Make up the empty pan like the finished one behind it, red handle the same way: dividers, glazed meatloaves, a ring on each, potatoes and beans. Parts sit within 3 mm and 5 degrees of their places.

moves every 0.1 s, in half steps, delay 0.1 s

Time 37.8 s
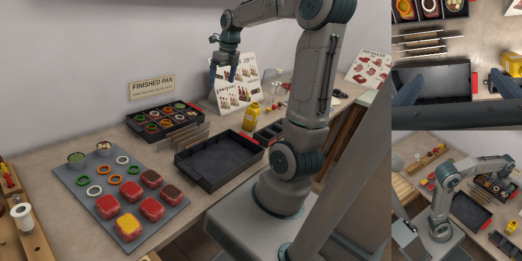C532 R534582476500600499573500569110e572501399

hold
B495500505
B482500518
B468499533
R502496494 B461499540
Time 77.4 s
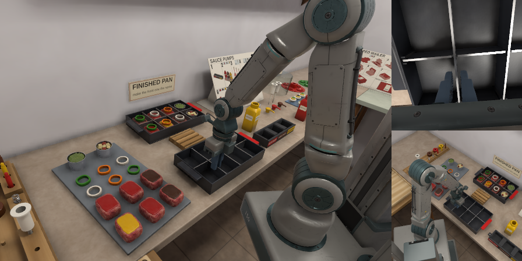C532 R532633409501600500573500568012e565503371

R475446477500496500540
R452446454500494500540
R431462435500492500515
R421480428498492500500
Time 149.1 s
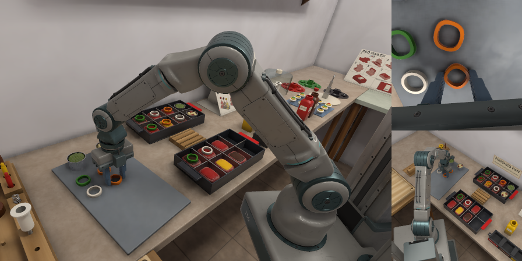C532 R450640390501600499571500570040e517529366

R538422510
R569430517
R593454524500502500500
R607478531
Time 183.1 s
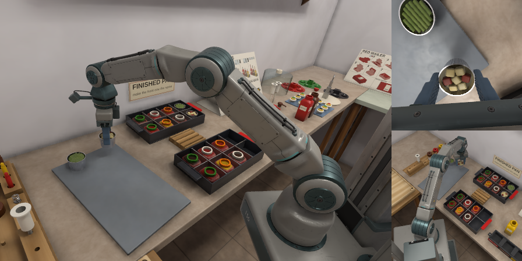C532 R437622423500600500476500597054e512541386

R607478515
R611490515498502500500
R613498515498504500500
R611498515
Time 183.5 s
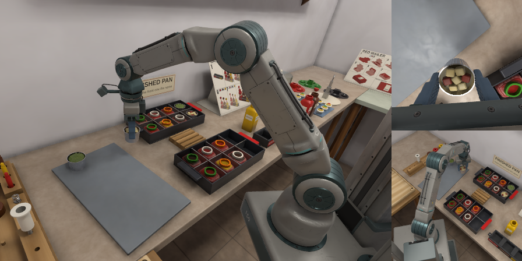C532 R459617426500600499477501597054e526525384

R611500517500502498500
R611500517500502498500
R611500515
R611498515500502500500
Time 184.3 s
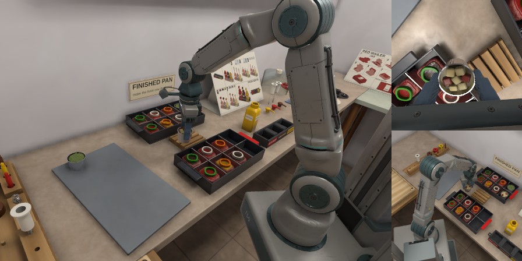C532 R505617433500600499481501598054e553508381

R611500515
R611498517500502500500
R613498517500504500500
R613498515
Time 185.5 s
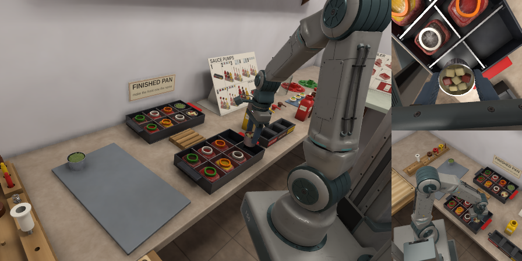C532 R568621441500600499486501599054e577502378

hold
hold
R502518498
R502538498
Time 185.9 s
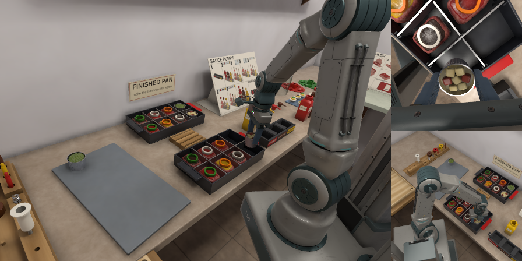C532 R569622441500600499486501599054e576502378

R502550500
R500548500
R500542500
R500534500
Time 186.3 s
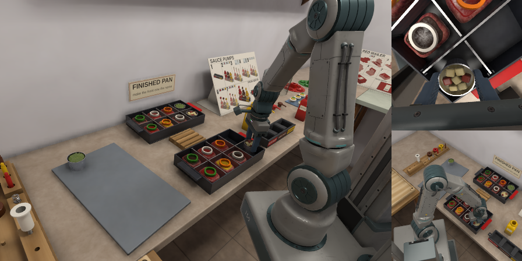C532 R569632441500600499486501599054e573504385

R500522500
R500512500
R500504500
hold
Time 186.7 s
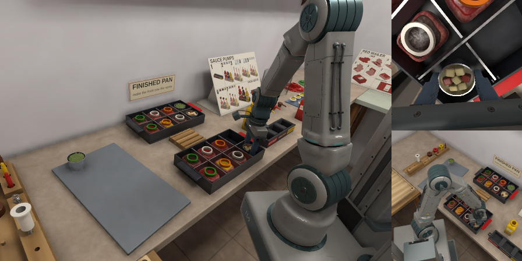C532 R569636441500600499486501599054e571506389

hold
R500500500500500500510
R500500500500500500508
hold
hold
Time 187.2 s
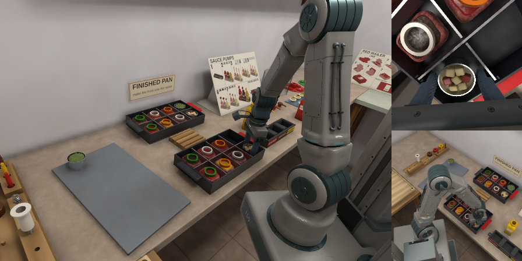C532 R569636441500600499486501599063e571506390

R500494500
R500484500
R500470500
R500458500
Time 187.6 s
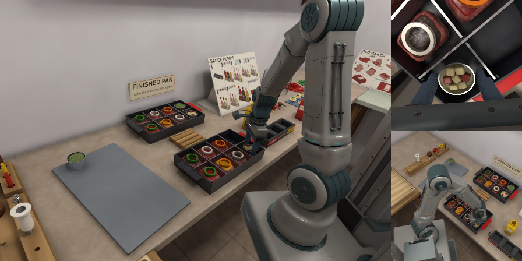C532 R569635441500600499486501599062e571505388

R482448495500500500508
R449444486
R415452478500498500500
R397472475
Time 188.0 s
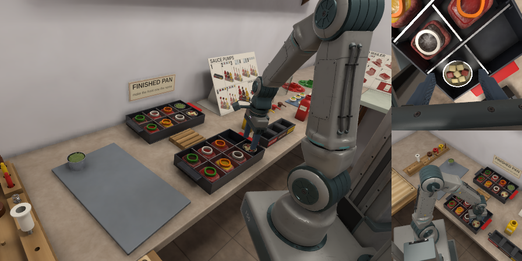C532 R565625440500600499486501599070e574502380

R389490473500498502500
R387500473500496502500
R387500473
R387500473498498500500
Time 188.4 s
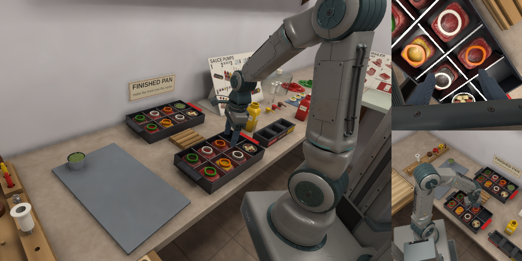C532 R543621435500600500484500599070e571502376

R387500473498498500500
R387500473
R387500471500498502500
R387500471500496502500
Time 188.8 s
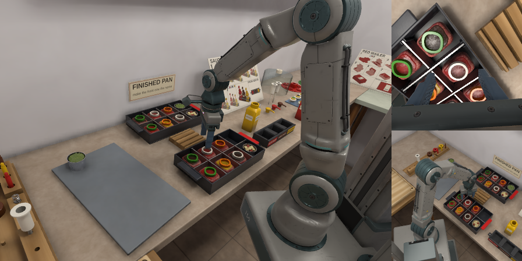C532 R519621429501600499483501598070e561505378

R387500473
R387500473500498500500
R387500473500498500500
R387500473
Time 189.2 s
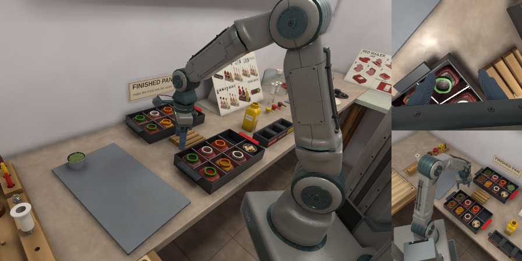C532 R496621423501600499481501598070e549509379

R387500473500498502500
R389500473500498502500
R389500473500496502500
R387500473
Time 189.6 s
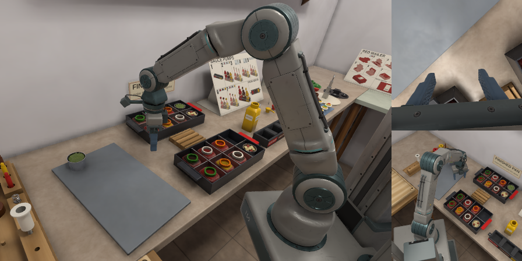C532 R473621418501600499480501598070e536516379

R387500473500498500500
R389500473500498500500
R389502473
R389502473502498502500
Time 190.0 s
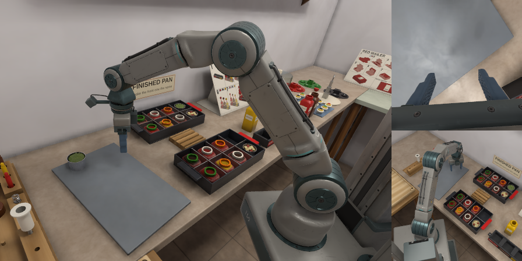C532 R449621412501600499477501597070e522527379

R387502471
R387506473500498502500
R401516477500496500500
R425528484
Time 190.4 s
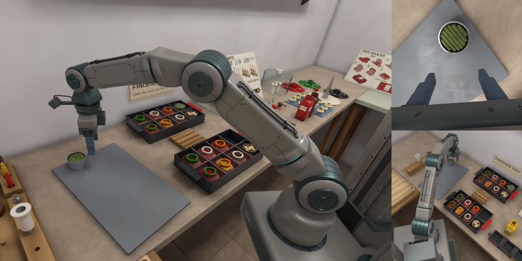C532 R426622406501600500476501597070e507545379

R453526488
hold
hold
R500498502500500502500
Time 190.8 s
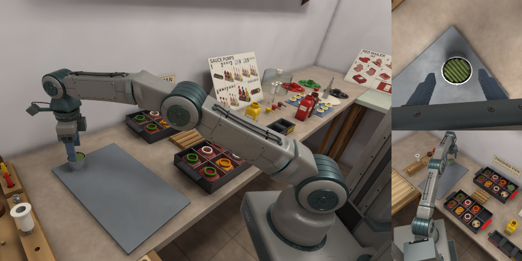C532 R415627403501600500475501597070e499562379

hold
R500508500500500500496
R502518500
R502532498500500500497
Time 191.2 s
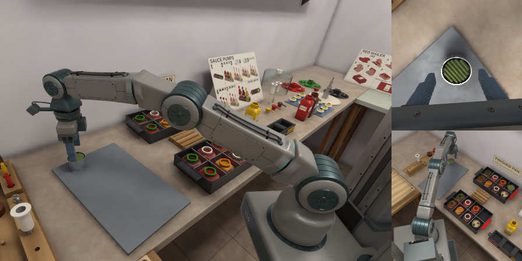C532 R415627404501600500475500597067e499561380

R502540500
R500534500
R500522500
R500510500
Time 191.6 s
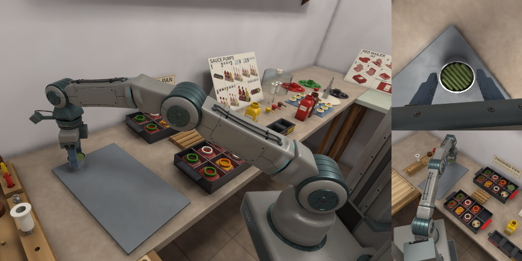C532 R416634403501600500475501597064e499562379

hold
hold
R500498500500500500496
hold
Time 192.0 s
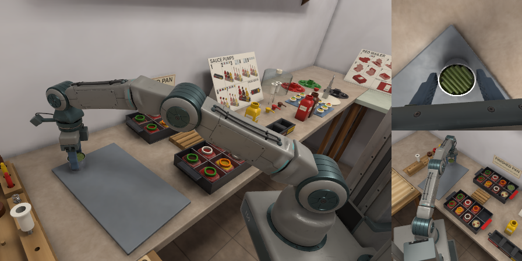C532 R416635403501600500475500597064e499562379

R500500500500500500496
R500500500
R500500500500500500496
hold
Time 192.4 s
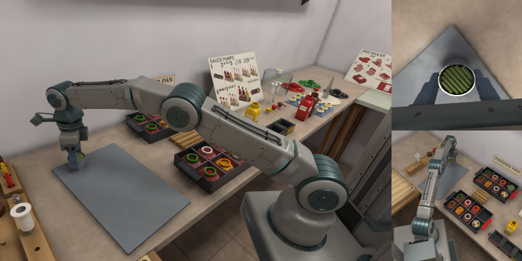C532 R415635403501600500475500597054e499562379

R500496500
R500484500500500500496
R504466500500500500496
R516438507500500500505
R535422514500502500500
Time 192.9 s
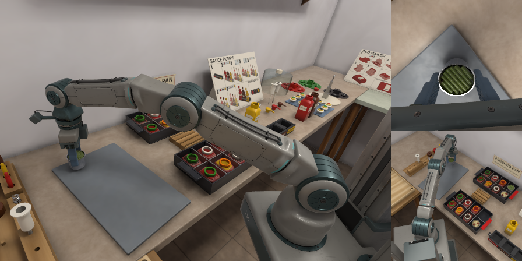C532 R416632403501600500475501597054e499561379

R563430525
R586452534500502500500e562392497
R600474541500502500500e566400497
R604490541498504500500
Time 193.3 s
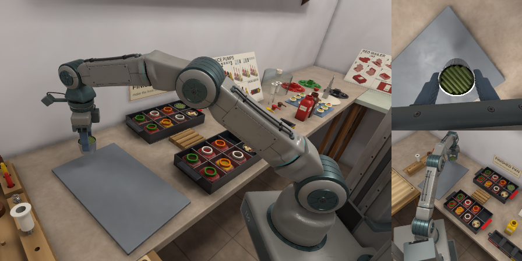C532 R427619408500600500476500597054e508543379

R604498541
R604500541500502498500
R604500541
R604500541500502500500
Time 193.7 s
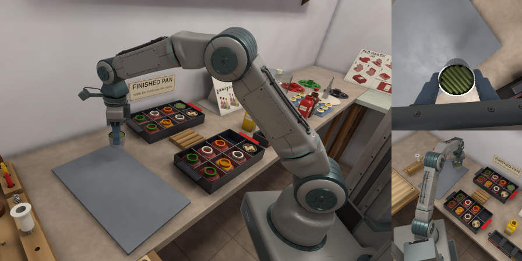C532 R449618417500600499478501598054e522527380

R604498541500502500500
R604498541500504498500
R604498541
R604500543500502500500
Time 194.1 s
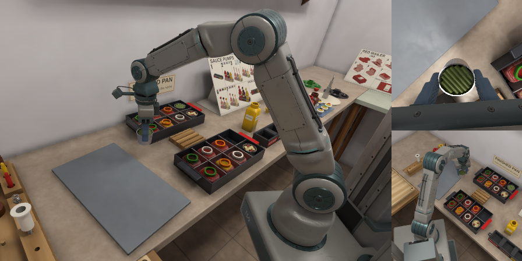C532 R470617425500600499480501598054e535517382

R604500543500502500500
R604500541
R602498541500502498500
R604498541
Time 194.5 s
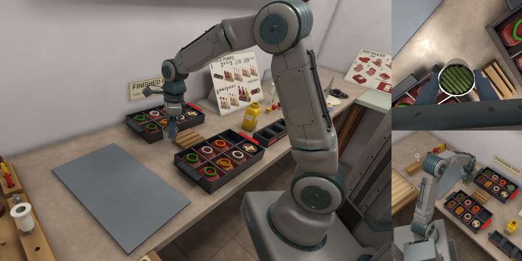C532 R492617434500600499481501598054e546511383

R604498541500502500500
R604500541500504500500
R604500541
R604500541
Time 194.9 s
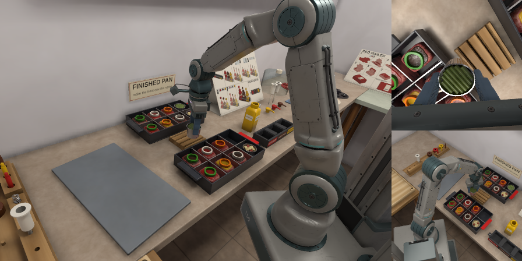C532 R513617442500600499483501598054e556508384

R604500541500502500500
R604500541
R604504541500502498500
R600508541500504498500
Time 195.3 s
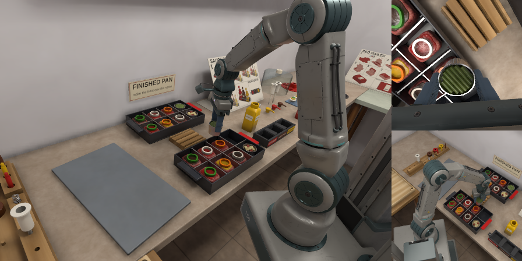C532 R535617450499600499484501599054e564506386

R581518532
R557524523
R529520511
hold
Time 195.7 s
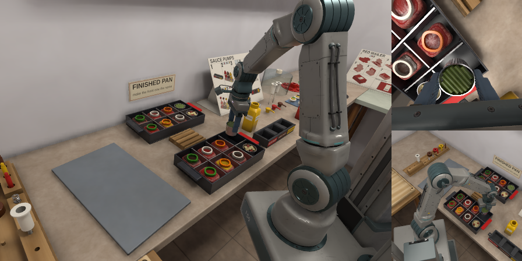C532 R552621457500600499486501599054e567507390

R500500500
hold
R500502500
R500518498
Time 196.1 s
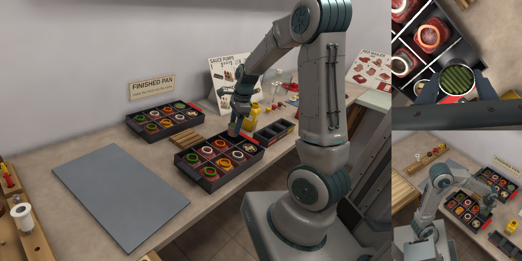C532 R553622458500600499486501599054e567507391

R500536498
R500546500
R502548500
R502542498
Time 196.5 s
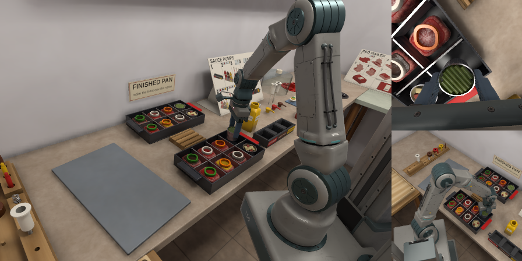C532 R553628458500600499486501599054e565509395

R500534500
R498522500
R500512500
hold
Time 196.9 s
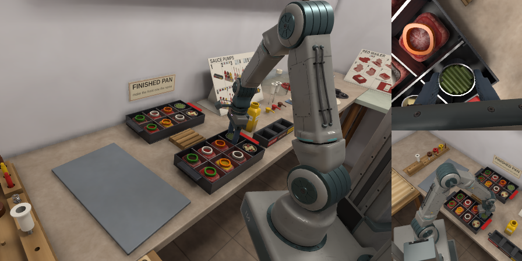C532 R553635457500600499486501599054e563512399

R500502500
hold
hold
R500500500500500500510
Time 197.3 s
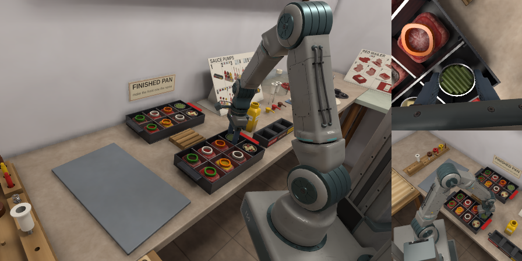C532 R553636457500600499486501599054e563512399

R500500500500500500508
hold
hold
R500498500
R500488500
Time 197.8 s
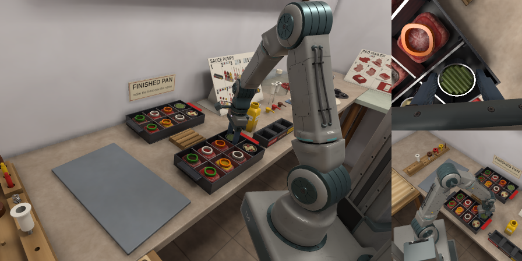C532 R553636457500600499486501599062e563512399

R500476500
R500462500
R500452500500504500540
R500436498500516498540
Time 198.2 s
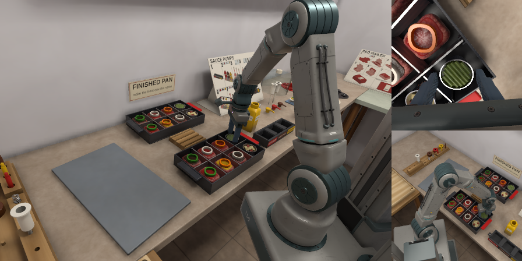C532 R553630458500600499486501599067e564510397

R500420496498530496528
R500412492498538494500
R498412490498540494500
R497414484498540494500
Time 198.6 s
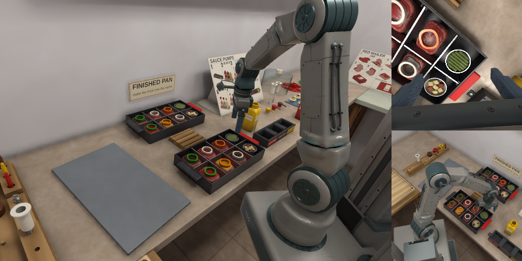C532 R553614456503600498507502600110e567506388

R493416478496538494500
R490420467496538494500
R486426457498540494500
R483438445498540494500
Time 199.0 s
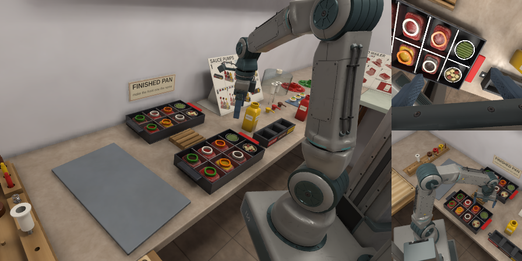C532 R552597451506600495535502594110e572502378

R477454433496540496500
R472474423496540496500
R472490419496538494500
R474498425498534494500
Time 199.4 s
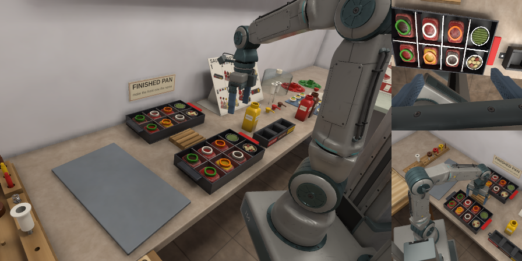C532 R547588437508599492560501580110e579500369

R477500437498530496500
R486500461498518498500
R495500486
hold
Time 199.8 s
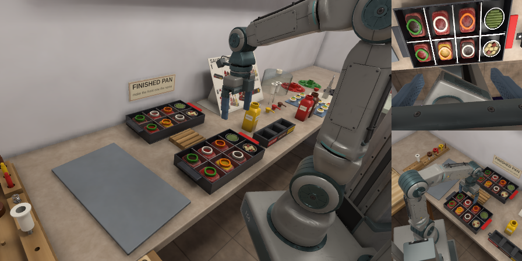C532 R543588426510599490573500568110e583499363

hold
hold
hold
hold
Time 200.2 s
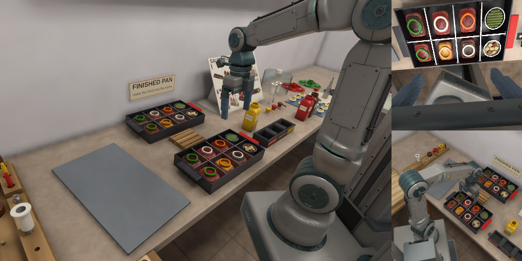C532 R543588426510599489573500569110e583499364

hold
hold
hold
hold
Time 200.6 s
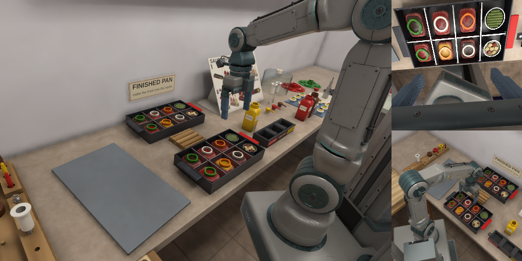C532 R543588426510599489573500569110e583499364

done
